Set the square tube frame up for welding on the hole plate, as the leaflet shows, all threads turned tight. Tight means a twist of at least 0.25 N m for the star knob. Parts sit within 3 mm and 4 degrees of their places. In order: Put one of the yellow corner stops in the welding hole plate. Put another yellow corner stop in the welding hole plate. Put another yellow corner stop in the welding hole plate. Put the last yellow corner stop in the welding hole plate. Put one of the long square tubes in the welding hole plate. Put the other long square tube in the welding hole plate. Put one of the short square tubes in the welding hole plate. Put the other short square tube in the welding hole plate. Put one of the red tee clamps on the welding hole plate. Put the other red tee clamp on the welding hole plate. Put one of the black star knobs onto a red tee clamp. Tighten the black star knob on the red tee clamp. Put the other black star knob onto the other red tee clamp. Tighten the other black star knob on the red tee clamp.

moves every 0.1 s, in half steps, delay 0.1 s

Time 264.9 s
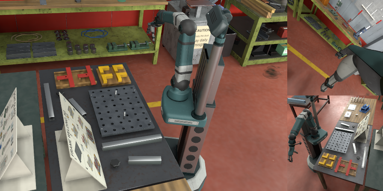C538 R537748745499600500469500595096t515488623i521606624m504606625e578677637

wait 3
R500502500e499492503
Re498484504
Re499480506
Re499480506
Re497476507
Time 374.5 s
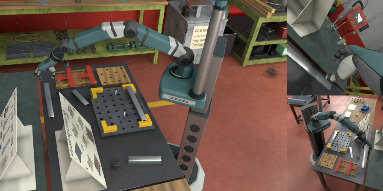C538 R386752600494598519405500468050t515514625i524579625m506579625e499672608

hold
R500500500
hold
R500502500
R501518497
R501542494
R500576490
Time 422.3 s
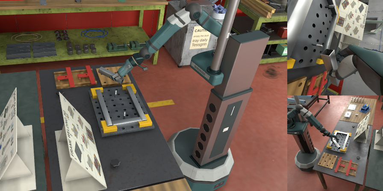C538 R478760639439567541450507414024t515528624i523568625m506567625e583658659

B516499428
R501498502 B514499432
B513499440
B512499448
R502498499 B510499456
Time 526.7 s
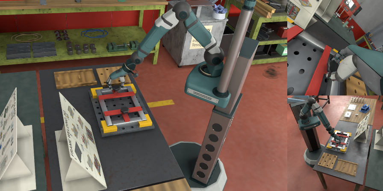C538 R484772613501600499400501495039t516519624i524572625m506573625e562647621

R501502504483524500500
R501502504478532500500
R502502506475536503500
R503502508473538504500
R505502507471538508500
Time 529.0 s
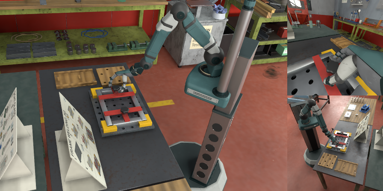C538 R484772614468583455419501559091t515494624i524600625m507600625e560649623

Rt500494499i500504500
Ri501503499
hold
Ri500501500
hold
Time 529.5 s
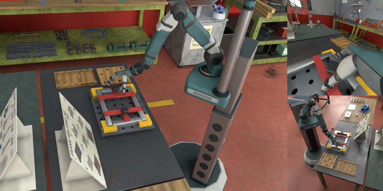C538 R484772614468583455419501559096t515488623i524603625m507606625e560649623

hold
R500500500503498501500
R499498498507494503500
R495496496514488503500
R492494496521480502500
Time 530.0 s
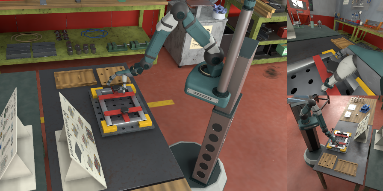C538 R484772613469585457416497555096t515488623i524606624m507606625e560649623

R490492492527474504500
R490492490532470505500
R488492486535466505500
R489492484538464506500
R486492480536464507500
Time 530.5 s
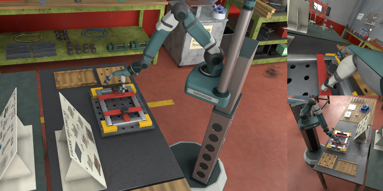C538 R481770611475594476405482526096t515488623i524606624m507606625e561648621

R485492479535466505500
R482494478532468505500
R482496478528472505500
R483496482519480504500
R482498491512488504500
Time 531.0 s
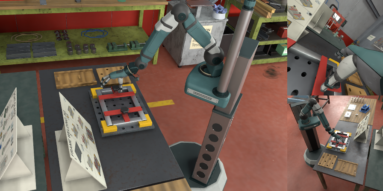C538 R477769607475597496403475494096t515488623i524606624m507606625e561649619

R468498500
R458500509502502499500
R453498523500504500500
R458498534499506503500t493508503
R475496541499508503500t486511504
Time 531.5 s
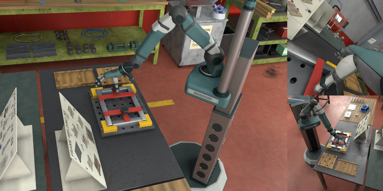C538 R468769611474597498403474495096t537482620i524606624m507606625e557652620

R493498543501506502500t474510504
R517500535502502499500t466501502
R535502515503500498500t476488497
R538498491503498501500t489489496
R534500479500496500500t500493498
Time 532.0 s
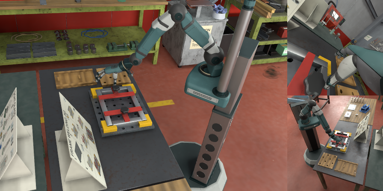C538 R471768619474596500404474499096t507492623i524606624m507606625e559650623

R526502467500494500500t505496499
R516500460500492500500t511495500
R498500455500492500500t512498501
R479500459500494500500t515503503
R463500474t514509505
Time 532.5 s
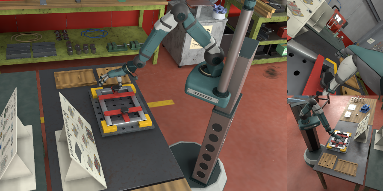C538 R474768609474597498404474492096t513476618i524606624m507606625e560650619

R454500493t510514506
R455502512498504501500t502517506
R463502528498506501500t498515505
R481502540501506502500t493510503
R501502543501506502500t491503501
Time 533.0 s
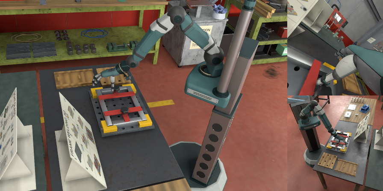C538 R464768612474597499403474496095t529496625i524606624m507606625e557653621

R519502538500506500500t490498500
R534502528500504500500t488492498
R543502509t487487497
R546502493500498500500t490481495
R537504472499494498500t498478494
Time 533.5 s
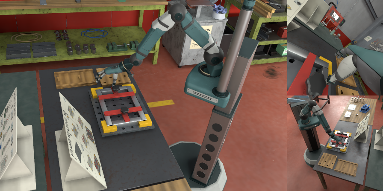C538 R471768618473596500404473498090t505501625i524606624m507606625e559650623

R523504460499494498500t504480494
R502502457499492498500t509488497
R484500463500494500500t514498501
R467500474t514504503
R456500489498500501500t512510505
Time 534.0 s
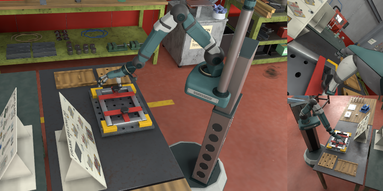C538 R472769608475597498404475492096t515476617i524606624m507606625e559650619

R452502508498504501500t509513505
R459502526499506503500t497515506
R478500539501506502500t491513504
R498500543501506502500t485510503
R516502537501506502500t484502501
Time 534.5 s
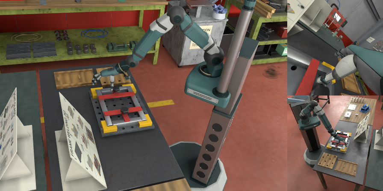C538 R465769615474597499403474497091t527500625i524606624m507606625e557653622

R529504528500504500500t487495499
R540504512t488491498
R543502495500498500500t492488497
R537502477500496500500t498485496
R527502465500494500500t504485496
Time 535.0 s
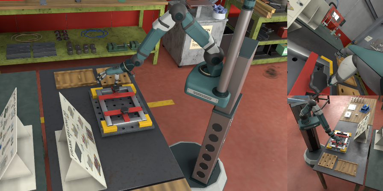C538 R473769616473596499404473497093t500498623i524606624m507606625e559650622

R507502457499492498500t508489498
R488500457499494498500t516497501
R467500469498496501500t520504504
R454500483t518511506
R462502494t511516506
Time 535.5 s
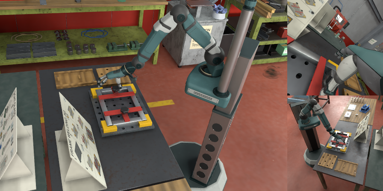C538 R471769607475597498404475492096t523480620i524606624m507606625e558651619

Rt501515505
Rt499511503
R499498498t497506501
Rt495503500
Rt493500500
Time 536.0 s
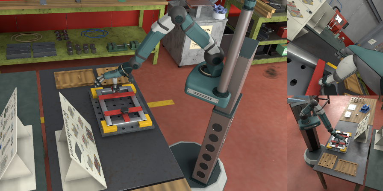C538 R469769607474597498404474492096t526495624i524606624m507606625e558652619

Rt490498499
Rt489498499
R497500502t488498499
R486500512500502500500t487498499
R477500523502504499500t485498499
R482500534502504499500t484497499
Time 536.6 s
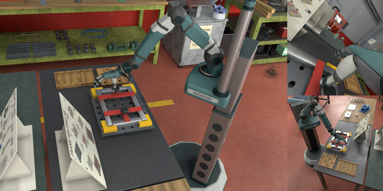C538 R466769609474596498404473494093t523498624i524606624m507606625e556653620

R496502539502506499500t485496498
R516502537500506500500t490495498
R529502531500506500500t496496499
R537500516t502495500
R539500500500500500500t506494500
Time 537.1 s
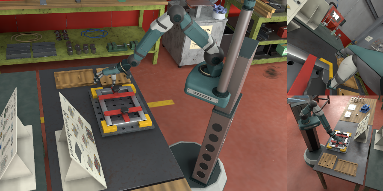C538 R468769618474597499403474499095t506496623i524606624m507606625e558652623

R535502481502496499500t508493499
R525502466502494499500t510494499
R508502458500492500500t513498500
R488500457498494501500t516503502
R467498467498496501500t519507504
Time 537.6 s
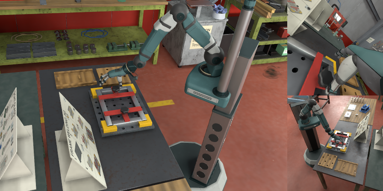C538 R475770611475597499404475493096t504484619i524606624m507606625e559650620

R451498478t518511504
R446500499t511513504
R455502519498504501500t502513504
R473498535499508503500t501508502
R487500541499508503500t498502501
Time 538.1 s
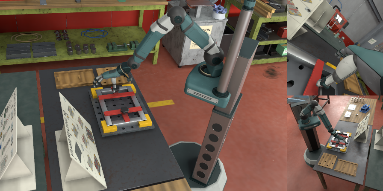C538 R466769610475597498403475494096t531493623i524606624m507606625e556653620

R494502526t495498500
R499502513t484496500
Rt487495499
Rt486495499
R503502498t488494498
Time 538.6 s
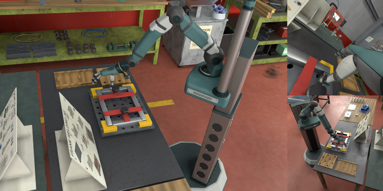C538 R464769615474596499404473497092t523499625i524606624m507606625e556654622

Rt489495498
Rt492496499
Rt496496499
Rt501505502i500492501m500494500
R497500502502500499500t504506501
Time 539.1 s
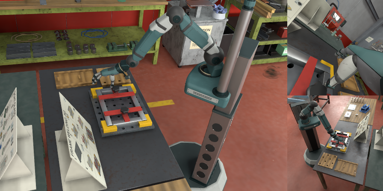C538 R464769615474596499404474497094t510497624i524606624m507606625e556654622

R491502508503498498500t505505501i500493501
R492502513508496497500i500495500m500494500
R496502515511494498500t502502499i500495500m500494500
R509502513514490495500t501502500
R521504512515488494500t500503500i500496500m500495500
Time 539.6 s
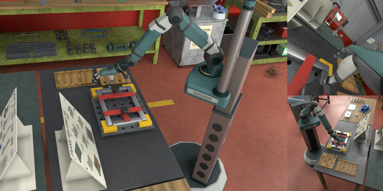C538 R463770618476597504403476492077t515503624i524594625m507596625e556654623

R528504510518486495500t500505500i500495500m500495500
R533504506520484494500t500504500m500495500
R536506499520480494500t500504500i500495500m500495500
R538506496520480494500t500504500i500495500m500495500
R541506489520478494500i500495500m500495500
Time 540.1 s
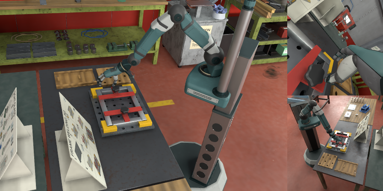C538 R472772619479596518405484474065t515508625i523587625m507589625e558651622

R540506484519478492500t500504500i500495500m500495500
R537506480517478493500t500504500i500495500m500495500
R531506478515478494500i500495500m500495500
R527506479514480495500t500503500i500495500m500495500
R521502481512482497500t500504500i500495500m500495500
